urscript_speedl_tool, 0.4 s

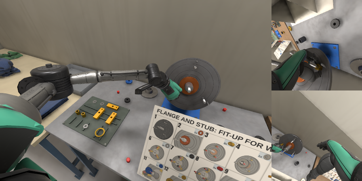R 335 -31 265, 0 100 0, 43 0 90, 96, tips 15 -12 123, 21 106 124, 4 106 125, -13 107 122, -28 104 102. L 176 402 468, 33 48 81, -57 -59 57, 21, tips 15 -28 124, 25 -63 126, 5 -64 125, -10 -43 56, -22 -42 51. Base. Head 26 39. Camera 563, -1 65 76, 100 1 0

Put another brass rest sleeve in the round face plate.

speedl(in_tool([0.000, 0.000, 0.000, 0.00, 0.00, 0.00]), a=5) # right
rq_move(0) # right
set_thumb([0.000, 0.000, 0.000]) # right
set_index([0.000, 0.000, 0.000]) # right
set_middle([0.000, 0.000, 0.000]) # right
set_ring([0.000, 0.000, 0.000]) # right
set_little([0.000, 0.000, 0.000]) # right
speedl(in_tool([0.000, 0.000, 0.001, 0.00, 0.00, 0.00]), a=5) # left
rq_move(148) # left
set_thumb([0.000, 0.011, 0.001]) # left
set_index([-0.002, -0.017, 0.000]) # left
set_middle([0.001, -0.017, 0.001]) # left
set_ring([0.000, 0.004, 0.013]) # left
set_little([0.000, 0.004, 0.014]) # left
set_base([0.000, 0.000, 0.000])
set_head([0.00, 0.00])
